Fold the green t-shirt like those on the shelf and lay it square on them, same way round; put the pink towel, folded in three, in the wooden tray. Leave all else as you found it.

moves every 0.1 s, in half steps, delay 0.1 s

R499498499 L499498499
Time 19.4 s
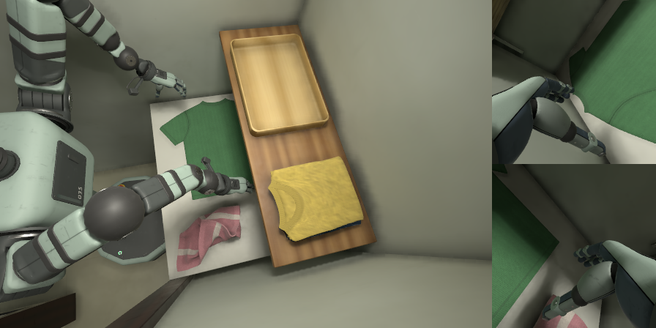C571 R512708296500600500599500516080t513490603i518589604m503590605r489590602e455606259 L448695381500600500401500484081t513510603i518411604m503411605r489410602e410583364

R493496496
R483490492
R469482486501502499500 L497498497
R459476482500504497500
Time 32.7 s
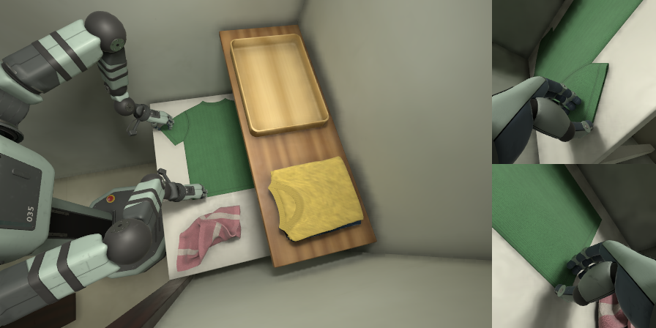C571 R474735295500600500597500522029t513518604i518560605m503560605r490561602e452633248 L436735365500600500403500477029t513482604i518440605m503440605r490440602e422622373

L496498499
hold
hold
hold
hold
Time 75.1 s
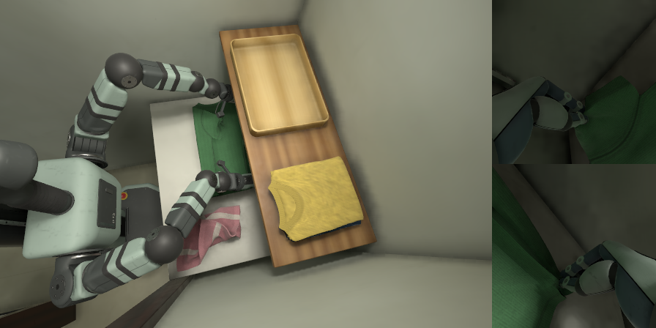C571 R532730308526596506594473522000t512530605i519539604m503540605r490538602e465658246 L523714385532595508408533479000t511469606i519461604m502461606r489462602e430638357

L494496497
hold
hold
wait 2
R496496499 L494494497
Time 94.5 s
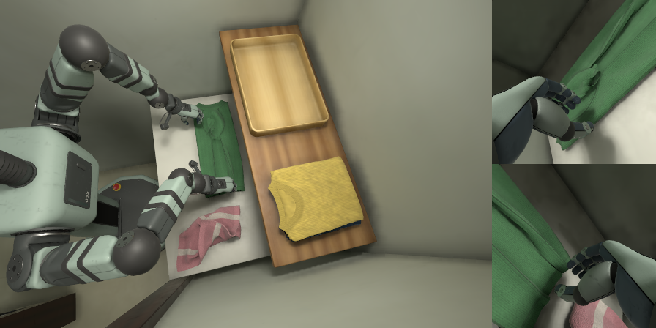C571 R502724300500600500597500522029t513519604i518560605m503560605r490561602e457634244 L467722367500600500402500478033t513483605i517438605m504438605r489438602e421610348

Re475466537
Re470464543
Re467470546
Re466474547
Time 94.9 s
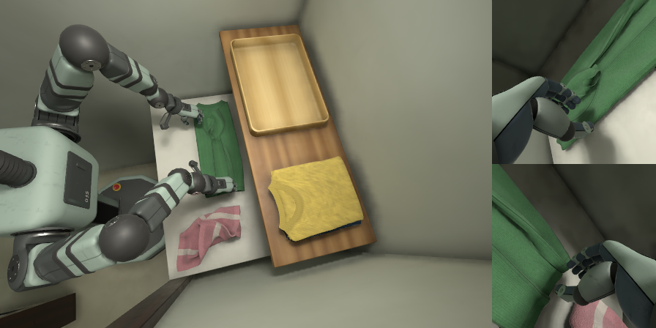C571 R502724300501600500597499522029t513519604i518560605m503560605r490561602e452628250 L467722367500600500402500478033t513483605i517438605m504438605r489438602e421610348

R498498496e469480547
Re480490531
hold
hold
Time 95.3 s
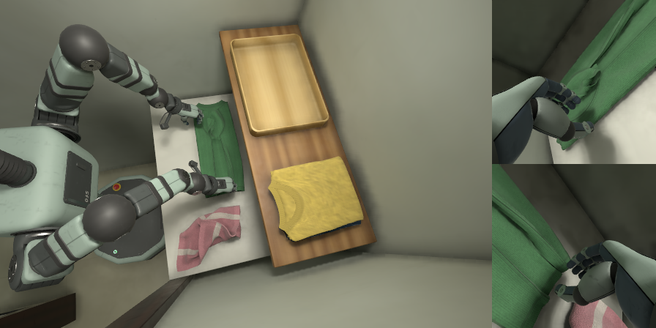C571 R501724300501600500597499522029t513519604i518560605m503560605r490561602e446623259 L467722367500600500402500478033t513483605i517438605m504438605r489438602e421610348

R501498499500496500500t500499500i500501500m500501500r500501500 L501496490t500499500i500501500m500501500r500501500
R504498498500492500500 L500492482500502500500t500498500r500503500
R507498498500486500500 L501490472t500493499i500503500m500502500
R510496501500480500500 L502488464500502500500t500498500i500501500r500501500
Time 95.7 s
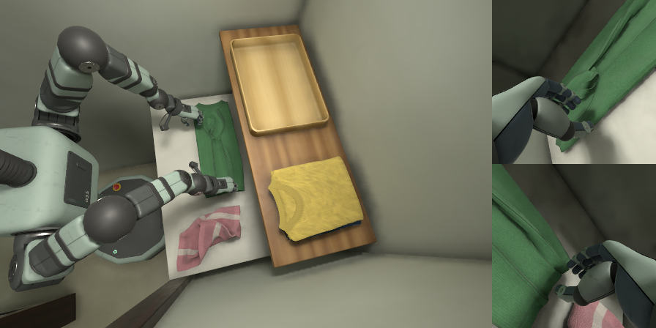C571 R503724300500600500596500528031t513518604i518561605m503561605r490562602e446623257 L468721364500600500402500479030t513481605i517439605m504439605r489440602e421609345

R513496501500474500500 L505488456500504500500t500497500i500502500r500501500
R513498501500472500500 L507488450500504500500t500501500m500502500
R513498501501470501500 L508488446500504500500
R513496501501470501500 L508490446500504500500e492496461
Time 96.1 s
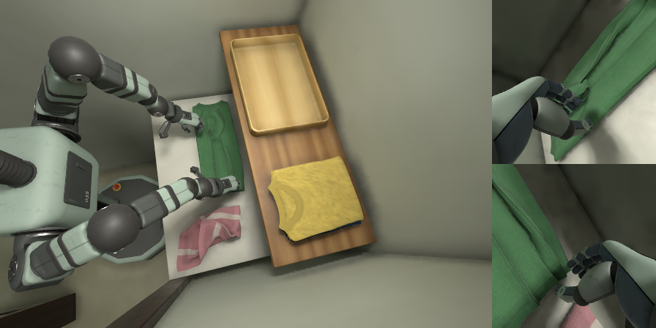C571 R506723301500600500588500548031t513518604i518561605m503561605r490562602e449624253 L469719353500600499402500482026t513480604i517441605m504441605r490441602e419608335

R513496501501470499500 L508492446501504501500e490496478
R511498502501470499500 L510494447500504500500e492496488
R511500502500472500500 L510494447501504499500e495498493
R513498501500472500500 L508496446500506500500e498498493
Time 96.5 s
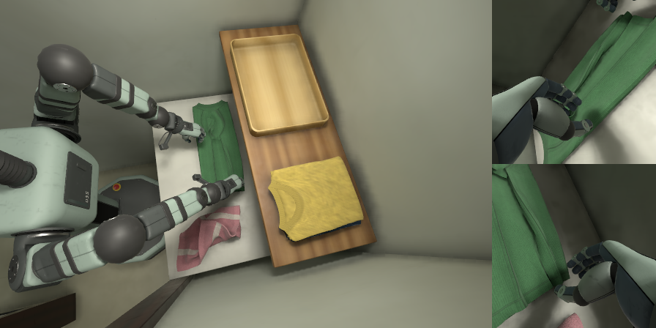C571 R508723301500600500577499564031t513518604i518561605m503561605r490562602e451626250 L471718343500600500401500484026t513480604i517441605m504441605r490441602e417607332

R511498502500470500500 L508496446500506500500e500500494
R510498501500470500500 L510496447500504500500e504502496
R510498501501470501500 L510498447500504500500e505504497
R510498504501472501500 L510500447500504500500e510508498
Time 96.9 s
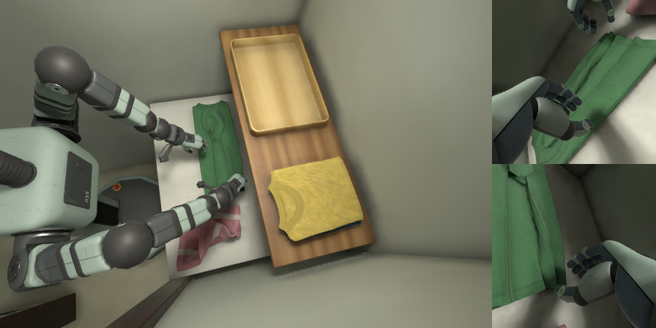C571 R511723301500600500561500580031t513518604i518561605m503561605r490562602e454629247 L474717331500600500401500488026t513480604i517441605m504441605r490441602e417606330

R510500504500476500500 L512500444500504500500e514510505
R510502501500478500500 L512502441500504500500e522514509
R510504501500482500500 L514510443500504500500e530522508
R509508502500484500500 L518516444e532528494
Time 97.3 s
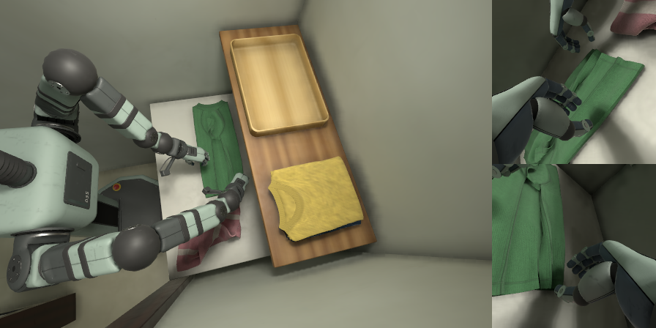C571 R514723302500600500545500589031t513518604i518561605m503561605r490562602e456634245 L477718319500600500400500491026t513480604i517441605m504441605r490441602e419608330

R507512504500486500500 L520520445500502500500e532532483
R509512502500488500500 L520524445501504499500e538538491
R507514501500488500500 L520528448e544544502
R506516503500488500500 L520528451499504499500e541544496
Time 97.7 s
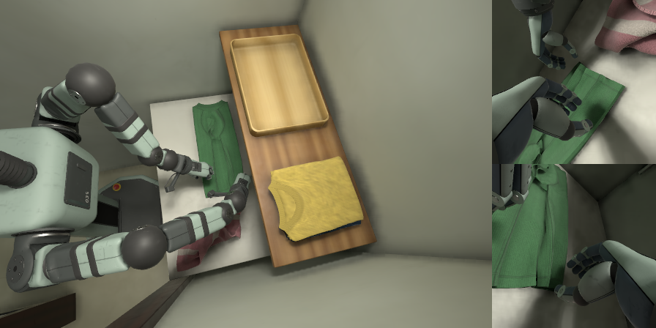C571 R517727302500600500534500594031t513518604i518561605m503561605r490562602e459641246 L482724305500600501400500493026t513480604i517441605m504441605r490441602e429617329

R504514504500488500500 L517526457e534540492
R504510501500490500500 L515522465e530538497
R501508501501494499500 L510516474500502500500e524532500
R501504501501496499500 L506510481e517524499
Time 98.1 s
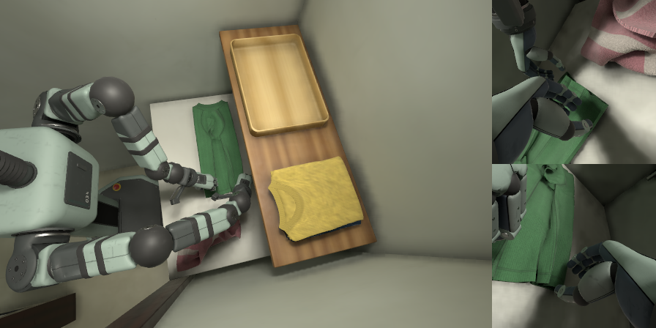C571 R518730303500600500527500596031t513518604i518561605m503561605r490562602e461646246 L485729297500600500400500495026t513480604i517441605m504441605r490441602e435625327

R499502501 L501506490e510516501
R497500500 L499502499
hold
hold
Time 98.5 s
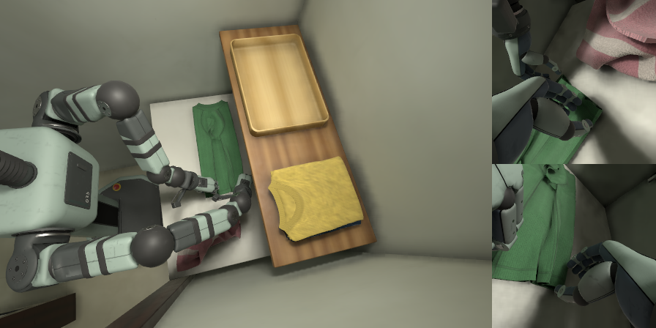C571 R518730303500600501526499596031t513518604i518561605m503561605r490562602e461646246 L486730296500600500400500495026t513480604i517441605m504441605r490441602e436626328

hold
hold
L499498501
R497498503 L499500504
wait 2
L497498500
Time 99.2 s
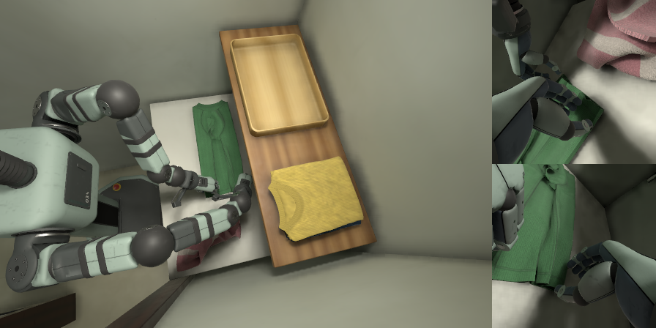C571 R518730303500600501526499596031t513518604i518561605m503561605r490562602e461646246 L486730296500600500400500495026t513480604i517441605m504441605r490441602e436626328

hold
R496502499 L499500499500500497500
R496506499504500498500 L499506499501500493500e510514501
R494510500508500497500 L496512499501500490500e514520502
R493512499508500497500 L497514497501500490500e514522502
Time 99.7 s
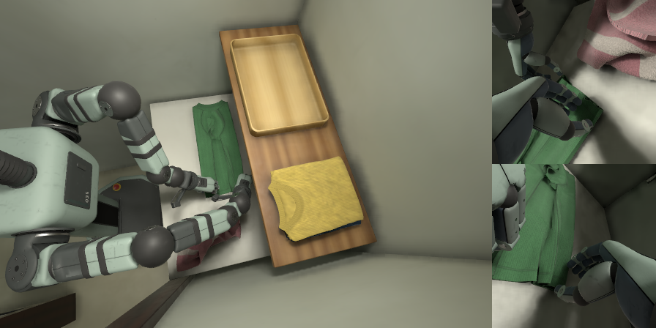C571 R518731303501600504527496596031t513518604i518561605m503561605r490562602e462647245 L486731296504600500400504495026t513480604i517441605m504441605r490441602e437628328

R493512499508498497500 L497512497500500492500e513522501
R494512500508498497500 L497512497500500492500e511522499
R494510500507500498500 L497508497501500493500e510518498
hold
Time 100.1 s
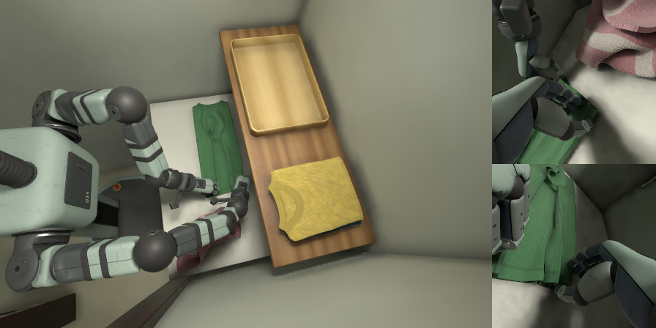C571 R517734303503600509526490596031t513518604i518561605m503561605r490562602e462649243 L486734295510600501401510495026t513480604i517441605m504441605r490441602e439632327

hold
hold
L499500501
R499500501 L499502501
R499504501 L499504501
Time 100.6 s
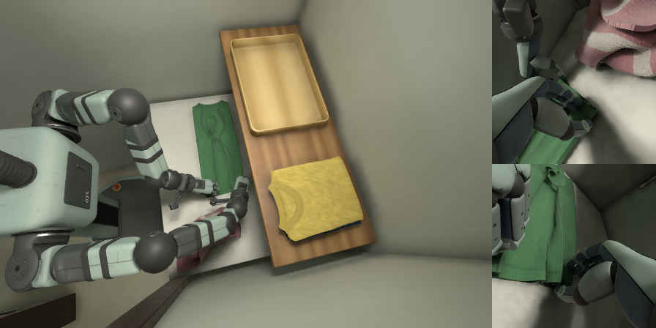C571 R517734303503599510526490596031t513518604i518561605m503561605r490562602e463649243 L486734295510599501401510495026t513480604i517441605m504441605r490441602e440633327

R496506502 L497504500
R496506502 L497504500
R497506500 L499504501
R499506501 L499506501
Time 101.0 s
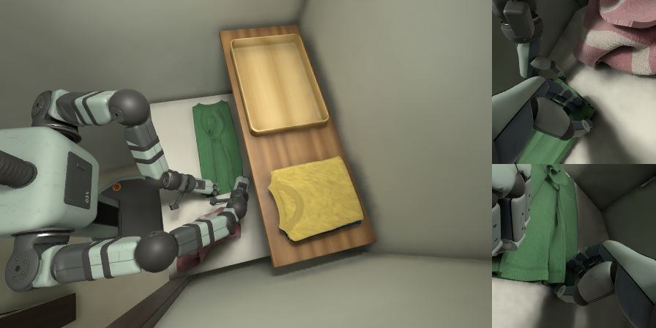C571 R517736303503599510526490596031t513518604i518561605m503561605r490562602e463650243 L486736295510599501401510495026t513480604i517441605m504441605r490441602e440634327

R499506501 L499506501
R497506500 L500504500
R497506500 L499504501
L499506501m499499500
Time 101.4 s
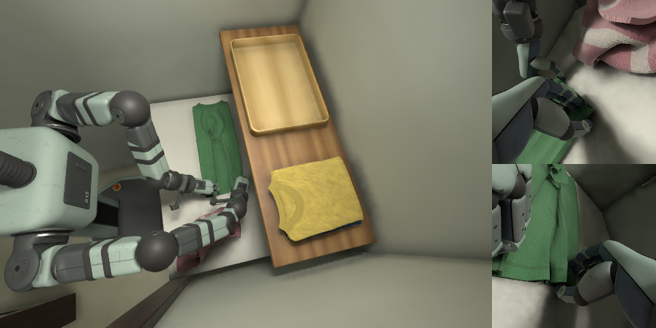C571 R517737304503599510526490596031t513518604i518561605m503561605r490562602e463651243 L486736295511599501401511495026t513480604i517442605m504442605r490441602e440634327

Rt500499501
hold
R500508500 L499504501i501499500
hold
R497508500 Lt500501501
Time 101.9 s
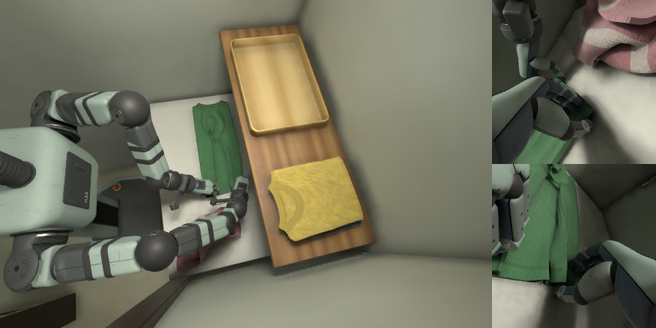C571 R517737304503599510526490596031t513517605i518561605m503561605r490562602e463652244 L486736295511599501401511495026t513480604i518441605m503441605r490441602e440634327

Ri500499501
hold
Rt499500500
Rt499502500i500497500m500498500r500498500 Lt500498500i500501500m500501500r500502500
R499508501t500505500i500493499m500495500r500494500 L501504501t500494500i499505500m500505500r500505500
Ri500492499m500495500 Lr500505500
R499506504t500505500i500492500m500495500r500494500 L504504501t500494500i500505500m500505500r500505500
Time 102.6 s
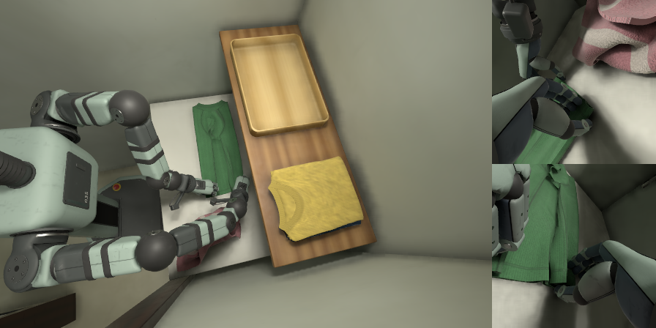C571 R517737304503599510526490596027t513518605i518557606m503559605r490559603e463652244 L486736295510599501401510495022t512478605i518443605m503443605r490444602e440634327

R497506506t500506500i500494500m500495500r500494500 L504504501t500493499i500505500m500505500r500505500
R497506506i500494500m500495500r500494500 L503504503t500494499i500505500m500505500r500505500
R499506504t500505500i500493500m500495500r500494500 L503504503t500494499i500505500m500505500r500505500
R497506503t500506500i500493500m500494500r500494500 L501504501t500495500i500505500m500505500r500505500
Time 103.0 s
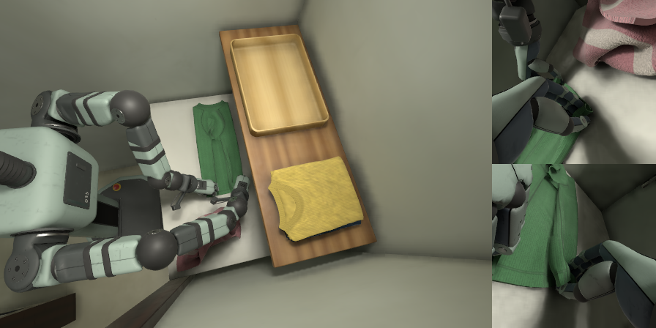C571 R518737305503599510526490596016t513523605i518551606m503553606r490552603e463652244 L488736295511599501401511495010t512472604i517449605m503449605r490450602e440635327

R497506503t500506499i500492499m500494499r500494500 L501504501i500505500m500505500r500505500
R497508503t500507500i500491498m500494500r500494499 Lt500496500i500505500m500505500r500505500
R497508503t500507500i500491498m500494500r500494499 L499506501t500494500i500506500m500505500r500506500
R497506503t500507499i500497499m500495500r500494500 L499506501t500493499i500506499m500506500r500506500
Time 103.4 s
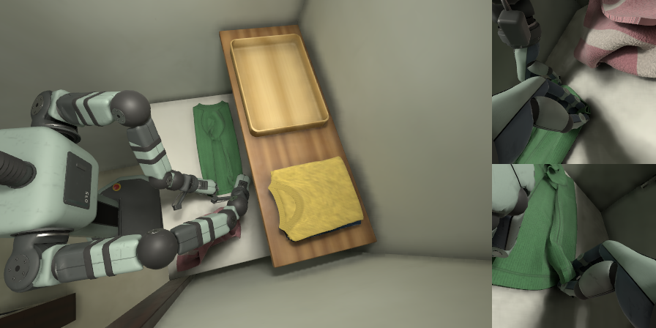C571 R518736306503599510526489596006t512527605i518545606m503547606r490544602e463653245 L489736295511599501401511495004t513470605i518453606m503454606r489456602e441635327

Rt500503499m500494499r500495500 Lt500493499i500507498m500506499r500506500
R497508500m500493499r500496500 Lt500494498i500504499m501502499
Rt501510497i499495498m501497498 Lt501486496i499507498m501503498
Rt502519494i499491496m501496497 Lt502478492i499511496m501505497
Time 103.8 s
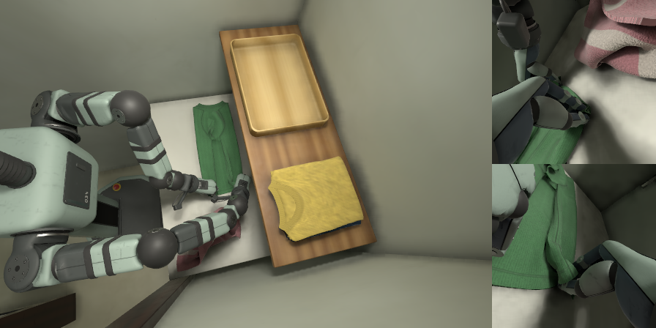C571 R518736306503599510526489596004t512526606i518542605m503543606r489539602e463653245 L489736296511599501401511495001t512470606i518456606m503456606r489461603e441635327

Rt503526491i498488495m501495496 L497506500t502474489i498514494m501507496
Rt503527490i498488494
Ri497488495 Li499514494
Ri495489495 Lm500507497
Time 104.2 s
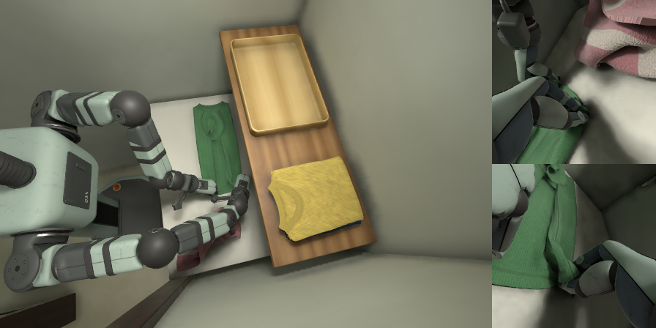C571 R518737306503599510526490596001t512528605i521541605m503544606r489538602e463653245 L489736295511599501401511495000t511468606i514456606m504456605r489462603e441635327

Rm501493496
Ri498486494
hold
hold
hold
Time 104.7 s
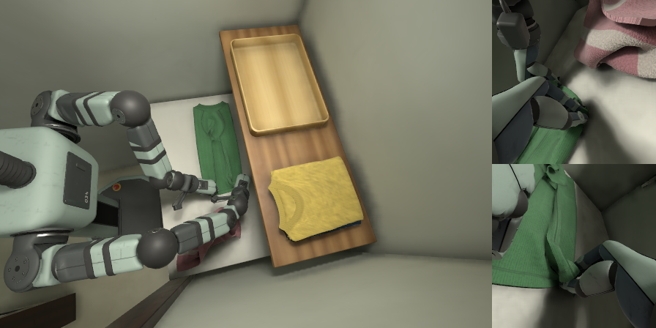C571 R518737306503599510526490596001t511529605i518541605m504544606r489538602e463653245 L489736295511599501401511495000t511468606i514456606m504456605r489462603e441635327

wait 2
R496502502 L497500503
R496496502501500501500 L496494504
R496488502504498501500 L496486504
R496478504507498498500 L495478506
R495470506508500497500 L493472507
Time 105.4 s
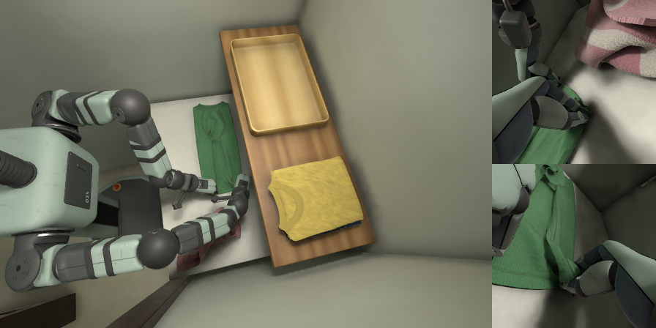C571 R518735306503599512525488596001t511529605i518541605m504545606r489538602e463651244 L489734296510599501401510495000t511468605i514456606m504456605r489462603e439632328

R495466509508500497500 L493468510
R496466510508500500500 L492468515500498500500
R496466513508500500500 L494468516
R494470516508500497500 L494470519499496501500
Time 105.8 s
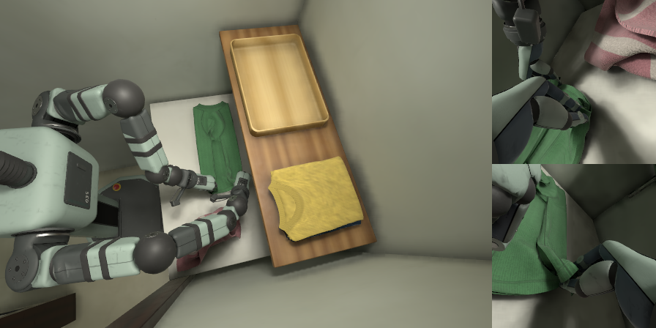C571 R517728308504598518525481595001t511529605i518541605m504545606r489538602e462648242 L487728299510599501401510494000t511468605i514456606m504456605r489462603e437627332

R492472517508498497500 L494472522499494501500
R494472519508498497500 L493474523501494501500
R494474519507500498500 L493474526501494501500
R491478522508500500500 L492478527499494501500
